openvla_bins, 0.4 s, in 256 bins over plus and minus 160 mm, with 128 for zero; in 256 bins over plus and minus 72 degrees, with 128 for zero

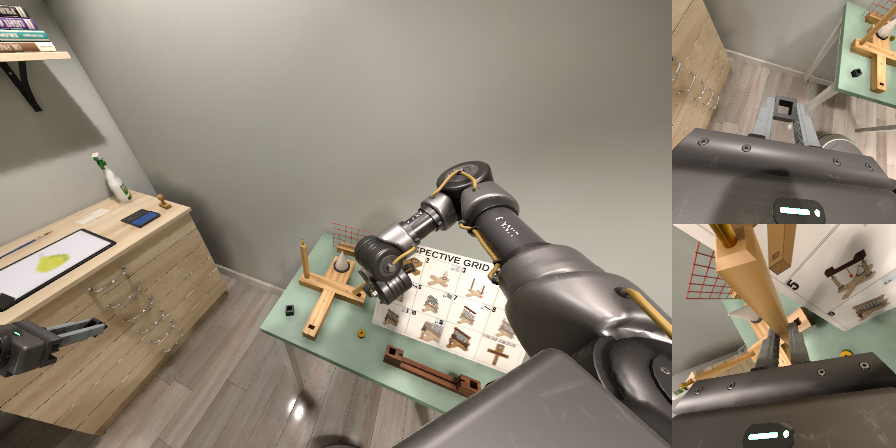R 110 183 705, -5 24 97, 62 77 -16, 15. L -547 231 500, 23 11 97, 95 20 -25, 26. Base. Head -23 39. Camera 1522, 0 -78 -63

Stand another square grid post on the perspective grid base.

110 120 140 132 135 100 0 128 128 128 128 128 128 3 128 128 128 128 128
